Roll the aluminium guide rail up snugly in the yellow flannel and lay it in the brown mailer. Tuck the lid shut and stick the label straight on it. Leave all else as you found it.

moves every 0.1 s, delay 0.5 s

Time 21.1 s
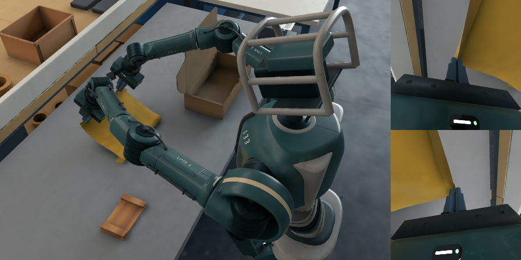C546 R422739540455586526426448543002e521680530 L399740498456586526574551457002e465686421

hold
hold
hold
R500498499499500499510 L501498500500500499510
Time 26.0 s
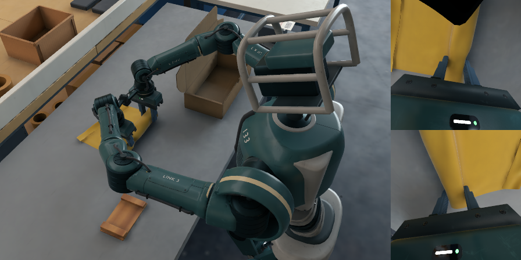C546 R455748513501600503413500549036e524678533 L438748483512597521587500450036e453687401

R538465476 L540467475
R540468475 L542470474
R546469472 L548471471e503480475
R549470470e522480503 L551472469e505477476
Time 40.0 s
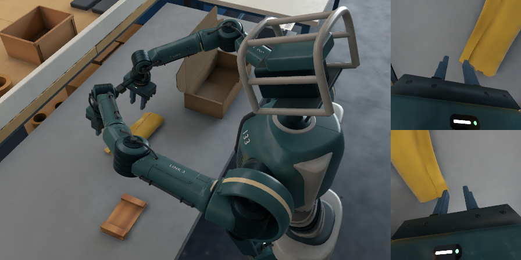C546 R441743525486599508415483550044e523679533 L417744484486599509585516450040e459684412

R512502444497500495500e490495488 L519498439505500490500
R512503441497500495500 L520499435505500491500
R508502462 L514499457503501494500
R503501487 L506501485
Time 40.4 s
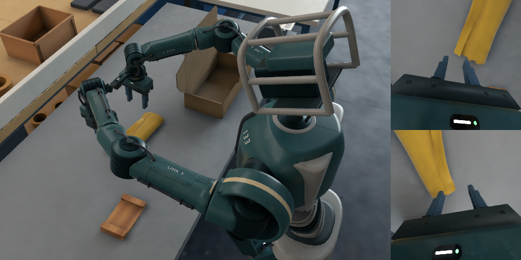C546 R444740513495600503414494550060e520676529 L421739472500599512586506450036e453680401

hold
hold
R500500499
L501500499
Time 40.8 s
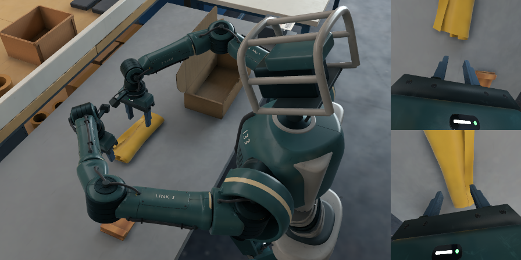C546 R448741494500600501414500550064e516675524 L427739451510598518586500449036e448679372

R499507501500500500493
R497519502
R497527502500500500490
R499527502
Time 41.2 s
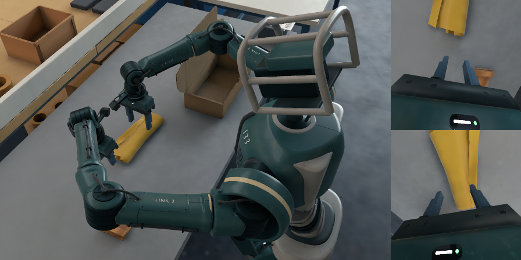C546 R448741494500600500414500550064e516675524 L427739451511598518586500449036e448680372

R500525501
R500523500
R499517500500500500466
R500508500
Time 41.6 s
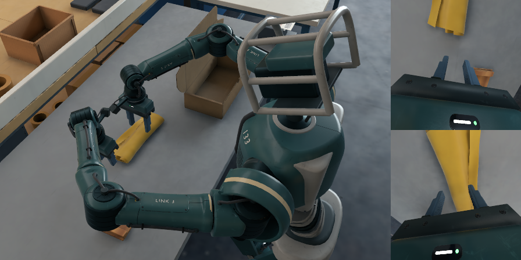C546 R447748495500600500414500551054e515678524 L428739451511598518586500449036e448680372

hold
hold
hold
hold
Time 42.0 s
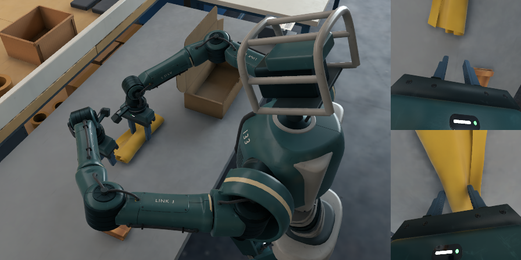C546 R447757495500600500414500551042e514683523 L427739451511598518586500449036e448680372

R501495499
R502483499
R505470497500499500500 L503497498500499500500
R512462494500498500500 L510493493500497500500
R522459491500497500500 L521486485500496500500
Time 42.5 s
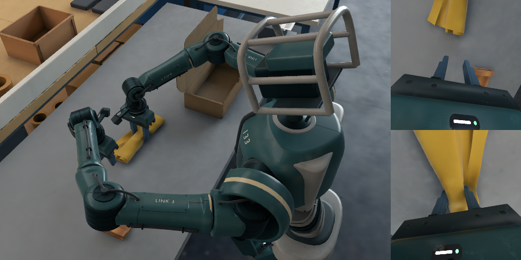C546 R447757495500600500414500551038e514683523 L428739451511598518586500449036e448680372

R532456488500496500500 L533479476500496500500
R539459489500496500500e525472516 L539474472500497500500e508484462
R542465493500497500500e527475517 L538475472500497500500e510484465
R545470501500498500500 L536477474e510488470
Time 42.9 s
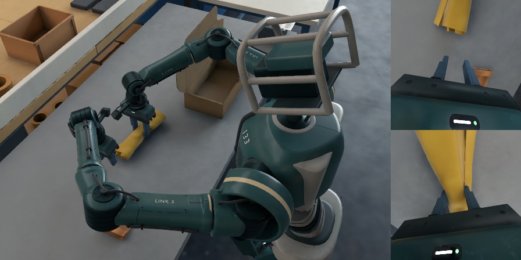C546 R451745493500600500413500549038e516678525 L430737449511598518588499452036e448679369

R546474509 L534479476e510491473
R548479517 L532480477e510493476
R547484523500500499500 L528482480e510492479
R544489529 L523486484
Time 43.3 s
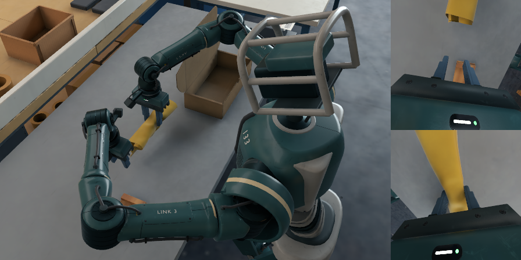C546 R467729489499600500410499544038e527667532 L446727438509598519590500456036e451673355

R541494534501500500500 L518489487
R538498541501500501500 L514491490
R536500548501500502500e560517516 L511493491
R535499552501500502500e561520511 L509494494
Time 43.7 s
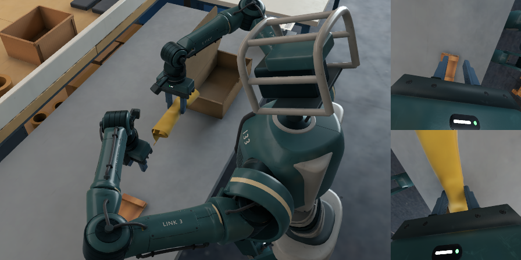C546 R485722495499600500410499544038e545663542 L457719429509598519590500456036e455670344

R533499554501500501500e557523506 L507496495
R530500553501500501500e550524501 L504498497
R528502550e542521497 L502499499
R526504547
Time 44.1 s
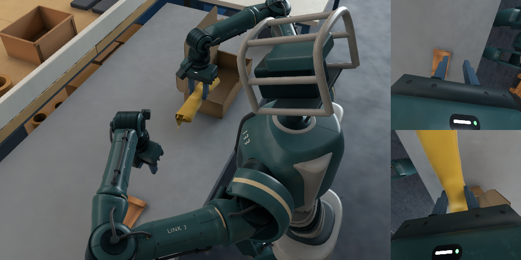C546 R502720512497600501410497544038e568668550 L464715424509598519590500456036e458668339

R525507547
R524510547
R522512545
R516509535
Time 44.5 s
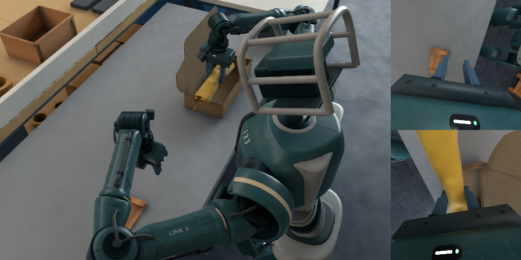C546 R516721534495600502410495544038e591678551 L466714423510598519590500456036e458668338

R508504517
hold
hold
hold
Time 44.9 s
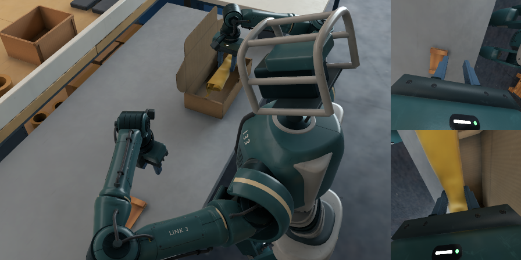C546 R526725554495600502410495544038e603686548 L466714423510598519590500456036e458668338

hold
hold
hold
hold
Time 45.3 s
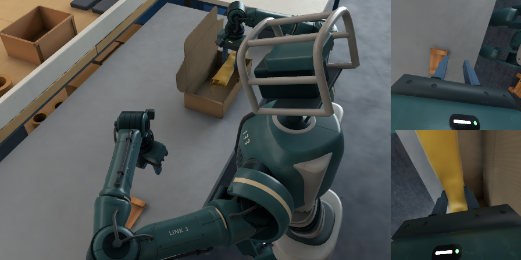C546 R528726559495600502410495544038e604687547 L466714423510598519590499456036e458668338

hold
hold
hold
R500502500500500499500
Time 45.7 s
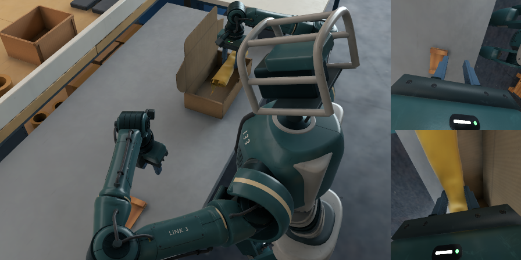C546 R528726559495600502410495544038e604687547 L466714423510598519590499456036e458668338

R500519500497500492500
R499537500493500486500
R497543502493500485500
R493539504495500490500
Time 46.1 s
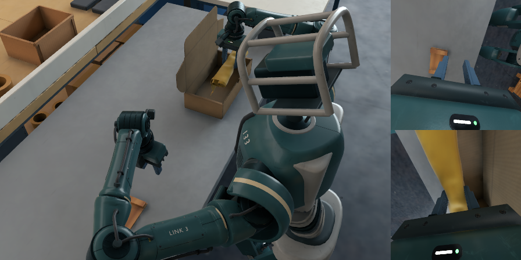C546 R528726559495600502410495544038e604687547 L466714423510598519590499456036e458668338

R487533506499500497500e476496505 L500500499
R482528508502500504500e484497503
R480523509505500509500
R481519509506500512500
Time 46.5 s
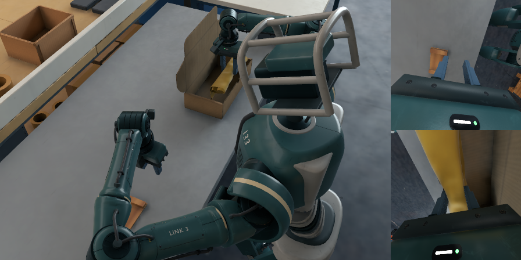C546 R528739559511599494411513544038e596685550 L466714423510598519590499456036e458668338

R483513508506500514500
R487509506506500513518
R492505504504500508500
hold
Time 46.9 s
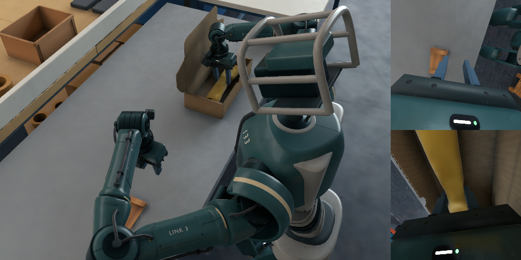C546 R521753562509600496411510544037e589684552 L466714423510598519590499456036e458668338

R500501500
R501498499
R502484499
R502468499
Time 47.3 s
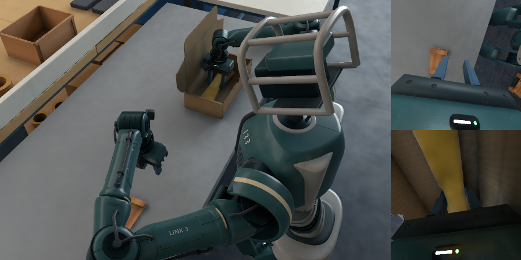C546 R515757565492600504410491544055e592686551 L466714423510598519590500456036e458668338

R505457498
R509454497500500501500
R513453494
R516452491500500501483
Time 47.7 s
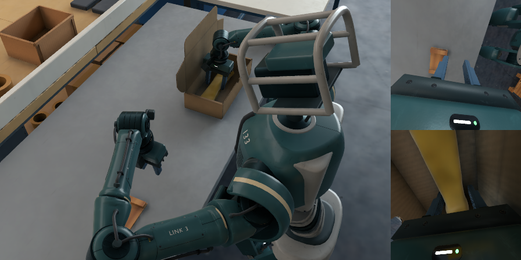C546 R515754565492600504411491544055e593685551 L466714423510598519590499456036e458668338

R516454486501500502500
R514457480502500503464
R513460473502500503500
R511464469501500503500
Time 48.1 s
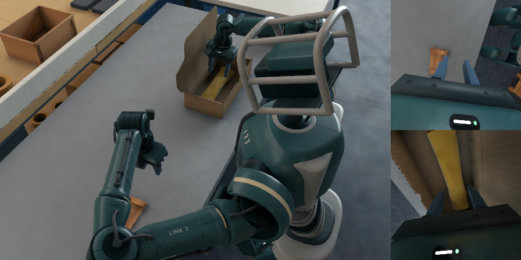C546 R519735563491599504411490544055e598685549 L466714423510598519590499456036e458668338

R507478479501500502500
R503493492
hold
hold
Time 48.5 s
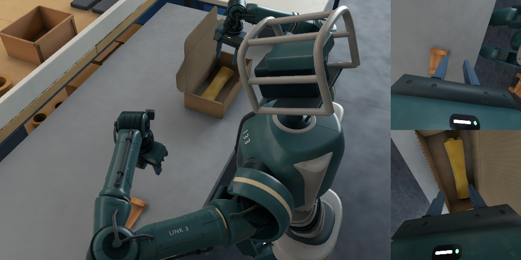C546 R526714553486599507411484543050e604686547 L466714423510598519590499456036e458668338

hold
hold
B500499500
B499497500
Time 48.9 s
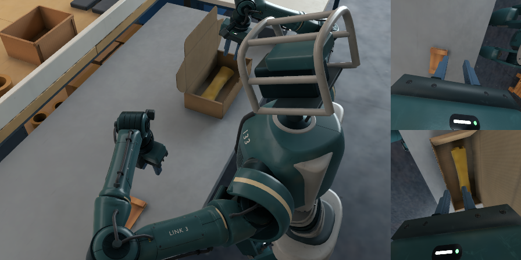C546 R527711550484598508412482543020e605686547 L466714423510598519590499456036e458668338

R500500500 B498494500
B497491499
R500500500 B496488499
B495485499
B494482499
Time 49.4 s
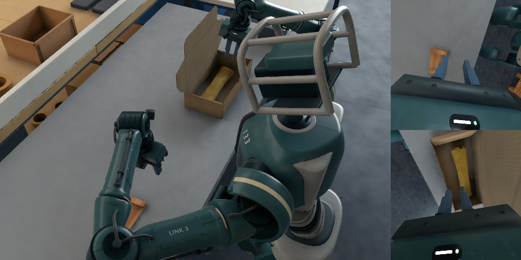C546 R528711550485599508411483543019e605686547 L466714424510598519590499456036e459668339

B493479499
B493476499
B492474499
B491472498
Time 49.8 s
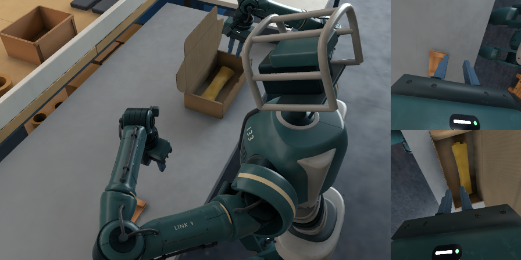C546 R532711554485599508412483543019e609686551 L470714428510598519590499456036e462668342

B490470498
B490468498
B489466498
B488464498
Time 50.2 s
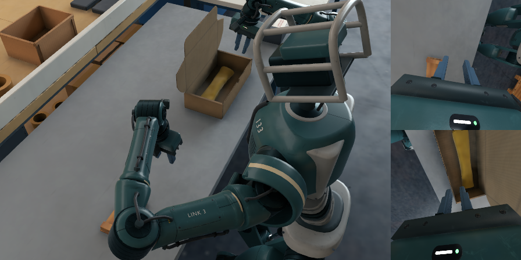C546 R539711561485599508412483544019e617686558 L477714435510598519590499456036e469668350

B488463498
B488462498
B488462498
B487461498
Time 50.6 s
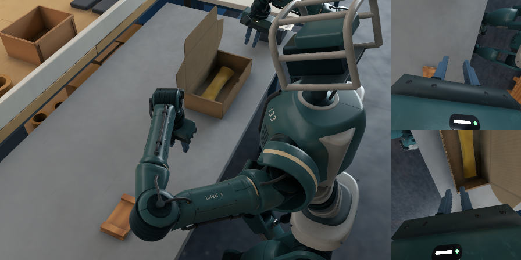C546 R551711573485599508412483544019e627686568 L488714448510598519589499455036e478668361

B487460498
B487460498
B488460497
B488461497
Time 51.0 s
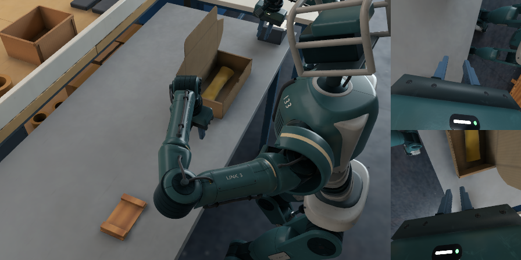C546 R564711586485599508412483545019e640686580 L500714461510598519589499454036e490668374

B487461498
B487462498
B488463498
B489465498
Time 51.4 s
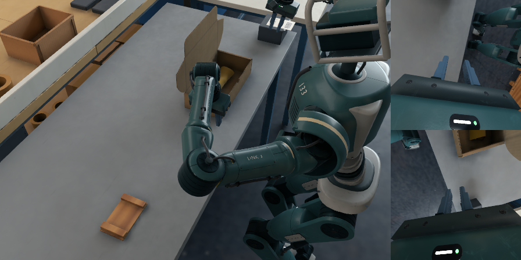C546 R578711599485599508413483546019e654686593 L513714474510598519589499454036e502668388

B489466498
B490468498
B490470498
B491472499
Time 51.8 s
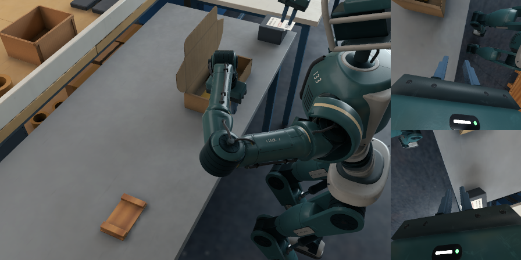C546 R589711610485598508413483546019e667686605 L524714485510598518588500453036e514668401

B492474499
B493476499
B493479498
B494482499
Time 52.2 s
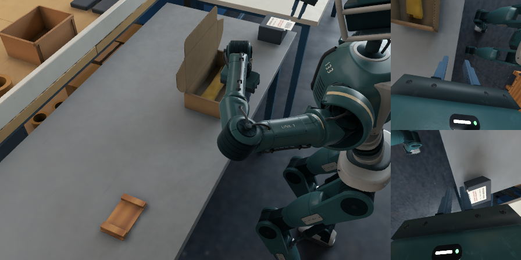C546 R600711620485599508413483547019e678686615 L534714496510598518588500453036e524668412

B495486499
B496488500
B497491500
B499494500
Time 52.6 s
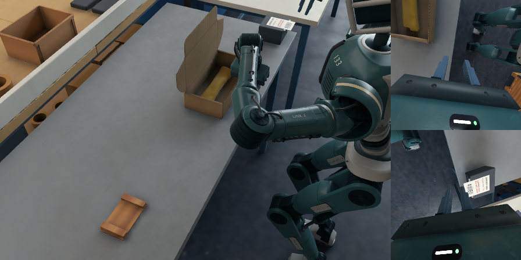C546 R609711628485599508413483547019e686686622 L542714504511598518588499452036e531668420

hold
hold
hold
hold
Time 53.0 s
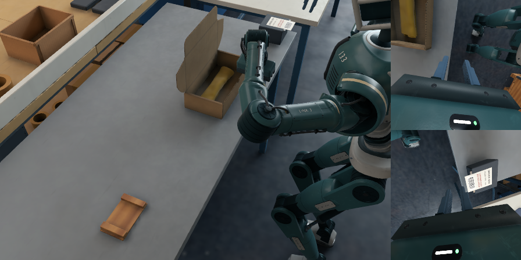C546 R613711632485599508413483547019e691686626 L547714508510598518588500452036e535668424

hold
hold
R478492487501500502497 L481494500
R456484474502499504496 L463489501500499501500
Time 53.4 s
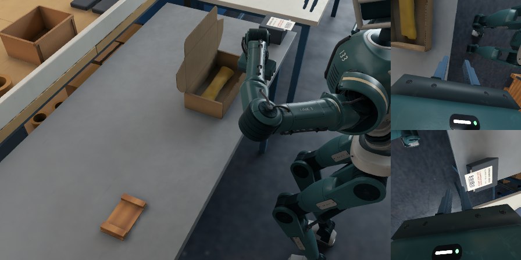C546 R613711632485599509413483547019e691686626 L546714509511598518588499452036e535668424

R445481468502498504500 L455488501501499501500
R447481469502499504497 L458488501501499501500
R448482470502499505500e451472504 L461488502501499502500e498497508
R447483470502499505500e451472499 L462489502500499502500e498494509
R447483470502499505500 L463490502500499502500
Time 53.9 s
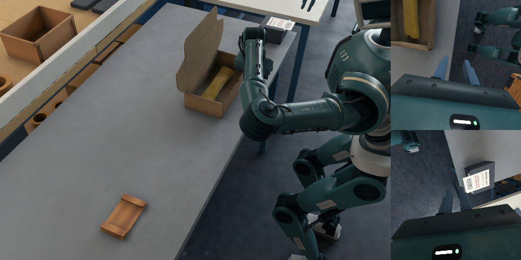C546 R601706625482598510414479546015e683681629 L536711509510598519588500453036e535668425

R449484471502499505496 L465491502501498502500
R448484471502499505500 L467492502
R448484471502499505500 L468494502
R448485472502499505500 L470495502500499502500
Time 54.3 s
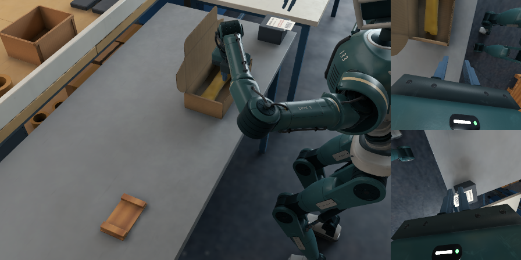C546 R578699613476596513414473544012e662669632 L519706510508598519589502454036e534667428

R448485472502499505500e456483477 L471496502501498502500
R448485471502499505500e457483472 L474497504
R448485469502499505493 L476498507500500501500
R449486470502500505500 L478499510500500501500
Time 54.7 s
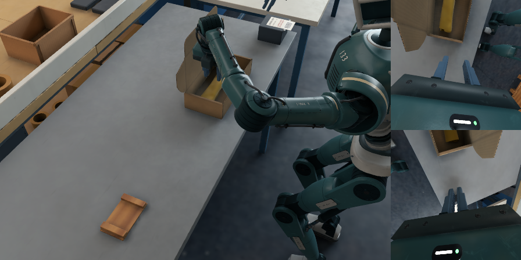C546 R556692600470594515416466542007e640661627 L505703511506598520589504455036e533667433

R449486471502500505500 L479498513e498495520
R450488475502500505500 L481499513501500501500
R452491481502500505500 L482499512
R456496489502500504500 L482501511
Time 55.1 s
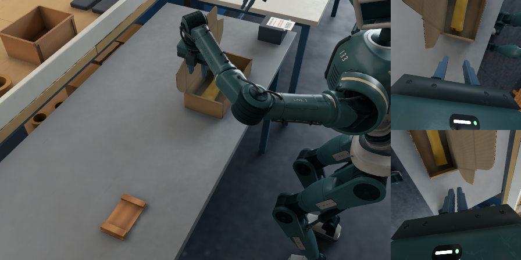C546 R536686589464592517417460540004e620654615 L495702513505598521590505456036e531667439

R458500495502500503500 L483503510499500500500
R460504499502500503500 L484506509
R464505501502499503500 L486508508500501499500
R478503502 L491506505
